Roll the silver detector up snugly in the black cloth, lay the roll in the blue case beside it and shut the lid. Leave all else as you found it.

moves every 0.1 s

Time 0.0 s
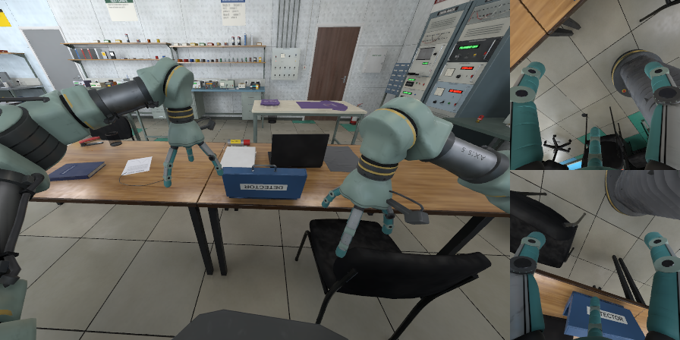C532 R557581318500600500401500512142t500418647i571541647m429541647e616546291 L453567358500600500599500488142t500582647i571459647m429459647e404525311 E507532

R500499499 L500499499
E492500
E471502
E439504
E405506
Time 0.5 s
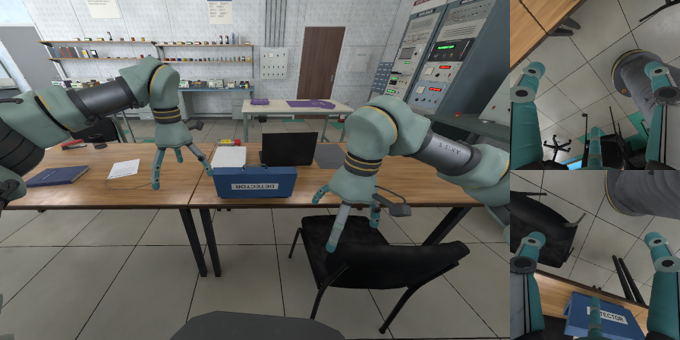C532 R548581323500600500400500503142t500418647i571541647m429541647e610546301 L442567353500600500600500497142t500582647i571459647m429459647e397525302 E502532

E375507
E354508
E343509
E344509
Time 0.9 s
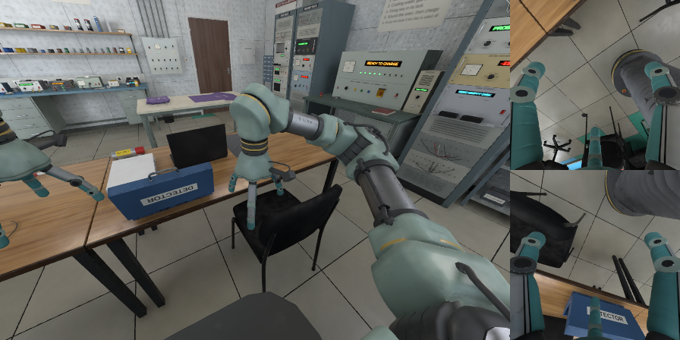C534 R491580334500600500413500450142t500418647i571541647m429541647e555546348 L384566304500600500587500550142t500582647i571459647m429459647e373524236 E470534

E356509
E379507
E411506
E447503
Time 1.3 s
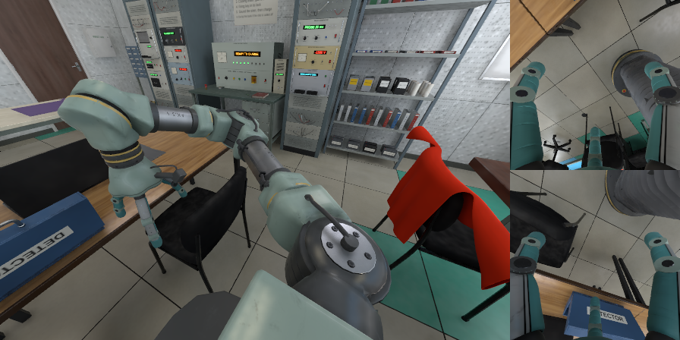C536 R437579313500600500452500412142t500418647i571541647m429541647e484545359 L361566233500600500548500588142t500582647i571459647m429459647e387524169 E439536

hold
hold
hold
hold
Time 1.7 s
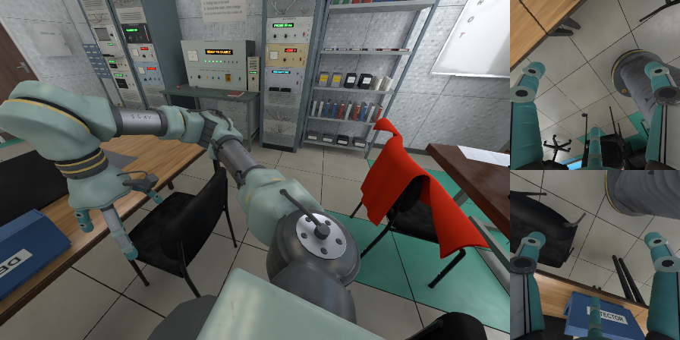C536 R429579308500600500460500409142t500418647i571541647m429541647e473545357 L361565221500600500540500591142t500582647i571459647m429459647e392523159 E434536

hold
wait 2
B500496501
B500490502
B500483504
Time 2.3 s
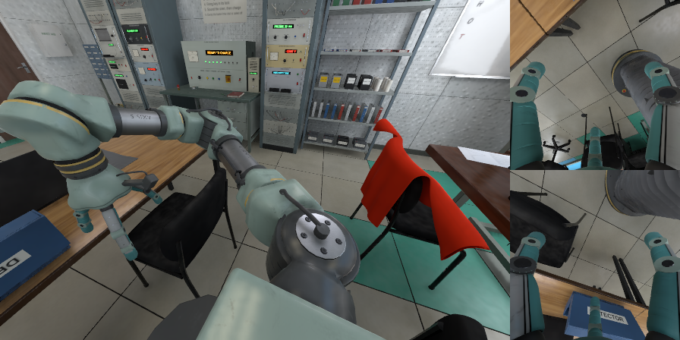C536 R429579308500600500460500408142t500418647i571541647m429541647e473545357 L361566221500600500540500592142t500582647i571459647m429459647e392524160 E434536

B499476505
B499469507
B499463508
B500457509
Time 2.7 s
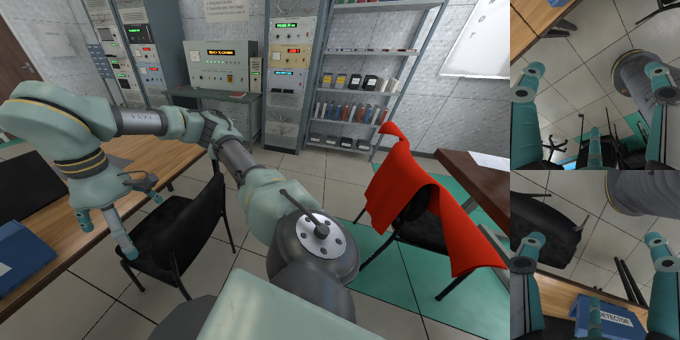C536 R430579308500600500460500408142t500418647i571541647m429541647e473545356 L361565221500600500540500592142t500582647i571459647m429459647e391523158 E434536

B500452510
B500447512
B499442513
B499437514
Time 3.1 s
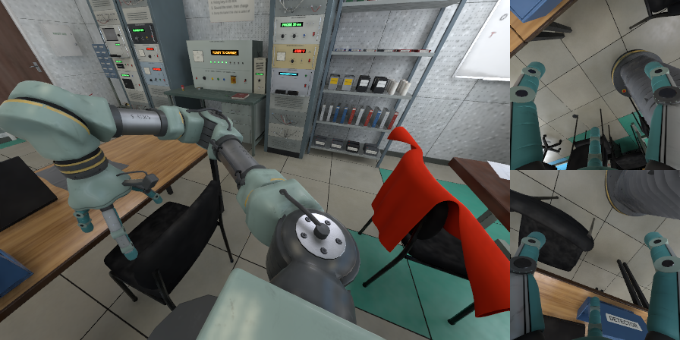C536 R429579308500600500460500408142t500418647i571541647m429541647e473545357 L361566221500600500540500592142t500582647i571459647m429459647e393523160 E434536

B499433514
B499429515
B500427516
B500425517
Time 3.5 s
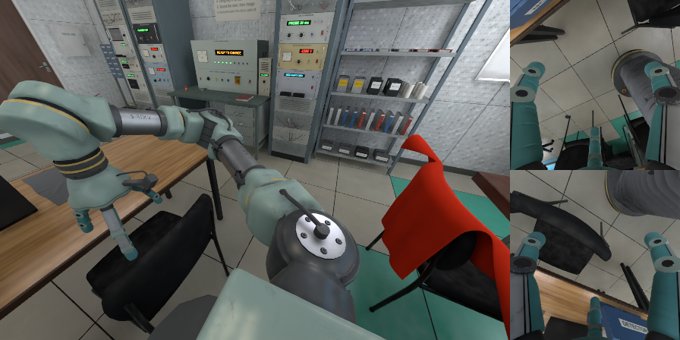C536 R429579308500600500460500408142t500418647i571541647m429541647e472545354 L361565220500600500540500592142t500582647i571459647m429459647e390523157 E434536

B500424517
B499422517
B499422517
B499423517
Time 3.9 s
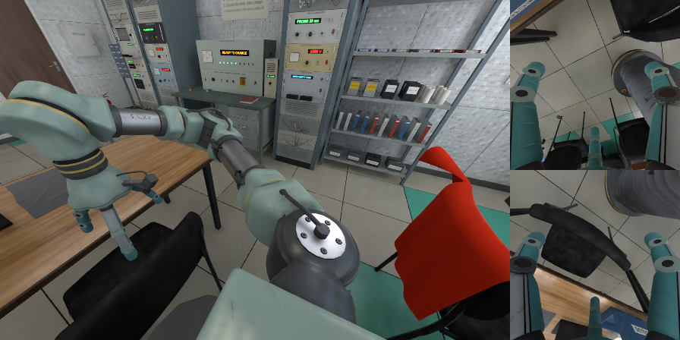C536 R429579308500600500460500408142t500418647i571541647m429541647e472545353 L361565220500600500540500592142t500582647i571459647m429459647e390524156 E434536

L502498500 B500424516
B500425516
B499427516
B499431516
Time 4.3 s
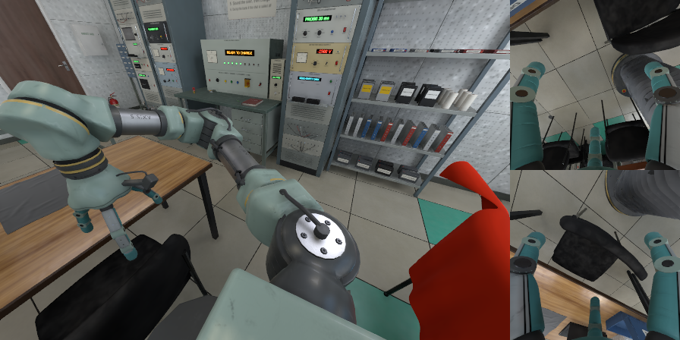C536 R429579307500600500460500408142t500418647i571541647m429541647e472545353 L361565220500600500540500592142t500582647i571459647m429459647e390523156 E434536

B499434514
B500438513
B500442513
B500447512
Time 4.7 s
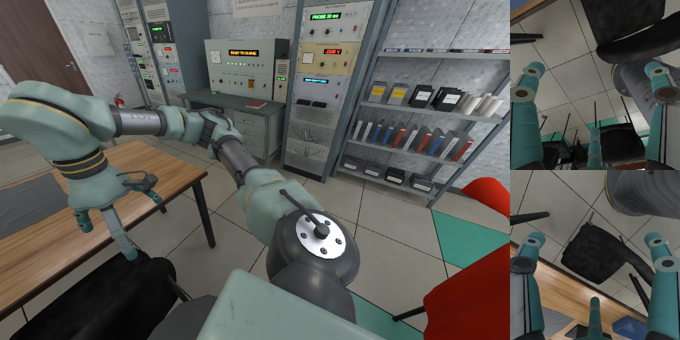C536 R429579307500600500460500408142t500418647i571541647m429541647e472545356 L361565220500600500540500592142t500582647i571459647m429459647e392523159 E434536

B499452510
B499458509
B499465508
B500471507
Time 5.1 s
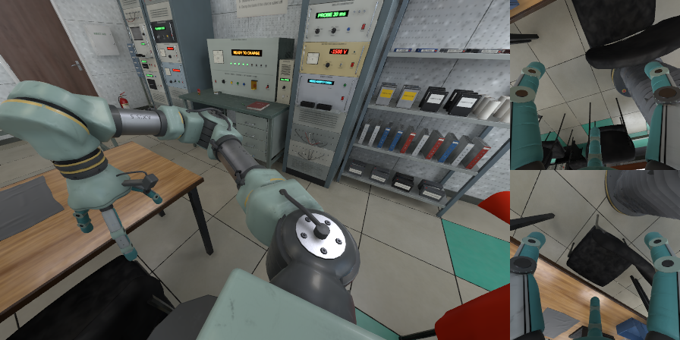C536 R429579307500600500460500408142t500418647i571541647m429541647e472545355 L361565220500600500540500592142t500582647i571459647m429459647e391523157 E434536

B500477505
B500484503
B500491502
hold
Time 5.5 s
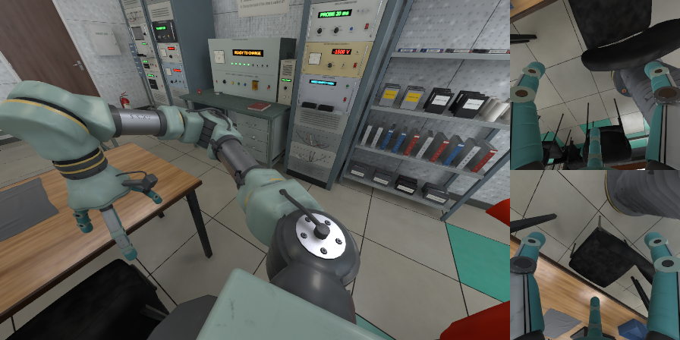C536 R429579307500600500460500408142t500418647i571541647m429541647e472545356 L361565220500600500540500592142t500582647i571459647m429459647e392523158 E434536

B499495503
B499490505
B499483509
B500477512
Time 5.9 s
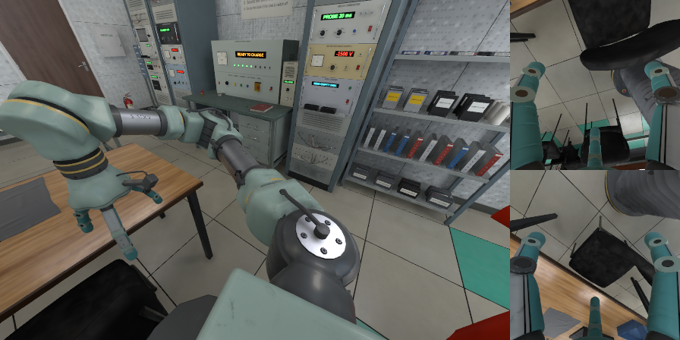C536 R430579308500600500460500408142t500418647i571541647m429541647e473545357 L361566221500600500540500592142t500582647i571459647m429459647e392523160 E434536

B499471515
B499465518
B499460521
B499455524
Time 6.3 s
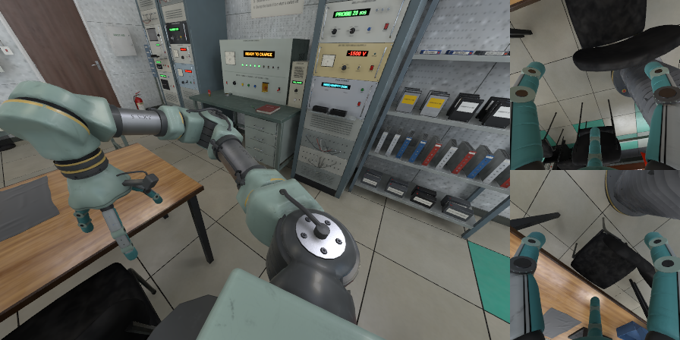C536 R429579308500600500460500408142t500418647i571541647m429541647e473545356 L361565220500600500540500592142t500582647i571459647m429459647e391523159 E434536

B499450526
B499445528
B499441531
B499437533
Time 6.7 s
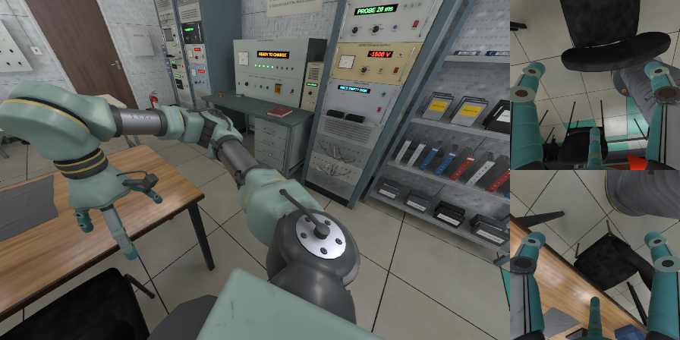C536 R429579308500600500460500408142t500418647i571541647m429541647e473545355 L361565220500600500540500592142t500582647i571459647m429459647e390523158 E434536

B499433535
B499430536
B499428538
B500426539
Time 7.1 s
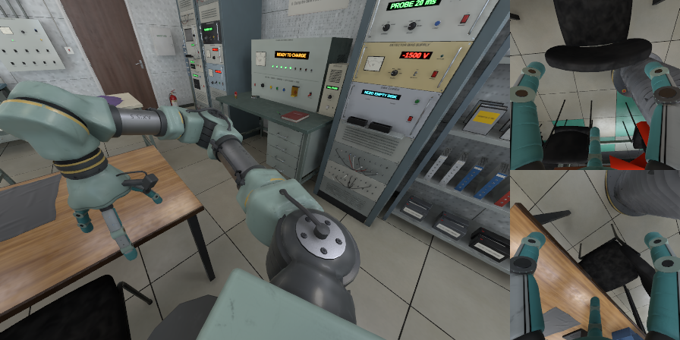C536 R429579308500600500460500408142t500418647i571541647m429541647e473545354 L361565220500600500540500592142t500582647i571459647m429459647e389523158 E434536

B500424540
B500422541
B499421541
B499421541
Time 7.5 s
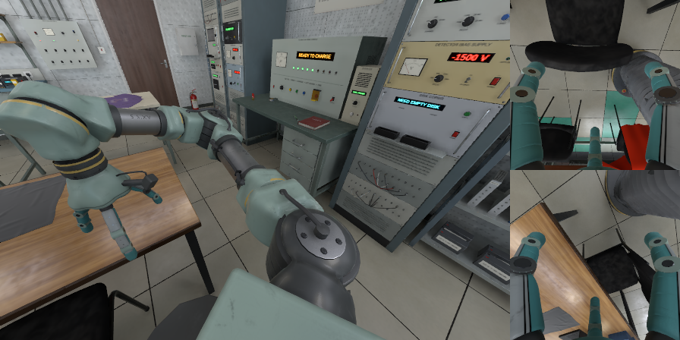C536 R429579308500600500460500408142t500418647i571541647m429541647e473545357 L361565220500600500540500592142t500582647i571459647m429459647e392524159 E434536

B500422541
B500423541
B500424540
B499425539
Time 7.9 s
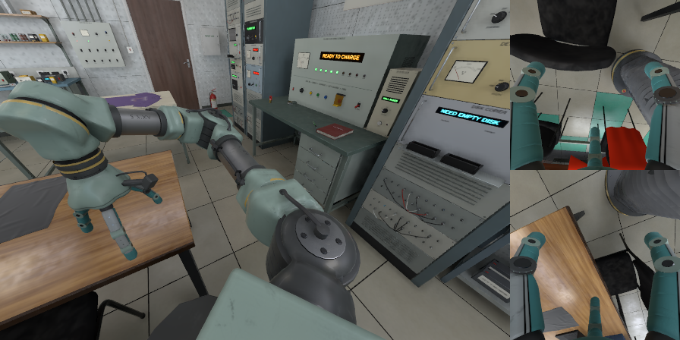C536 R429579308500600500460500408142t500418647i571541647m429541647e473545354 L361565220500600500540500592142t500582647i571459647m429459647e389523157 E434536

B499427538
B499429537
B499432535
B499436534
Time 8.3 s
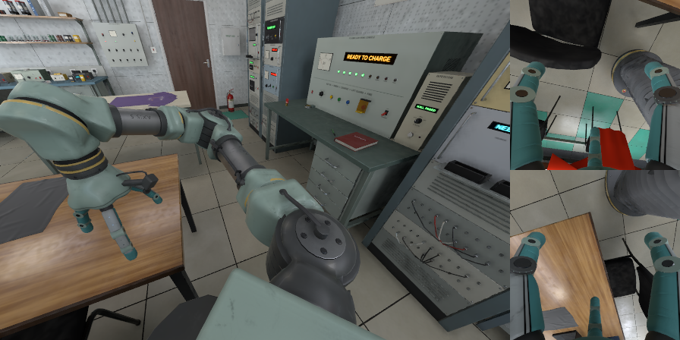C536 R429579308500600500460500408142t500418647i571541647m429541647e472545357 L361565220500600500540500592142t500582647i571459647m429459647e392523159 E434536

B499440532
B500445530
B499449527
B499454524
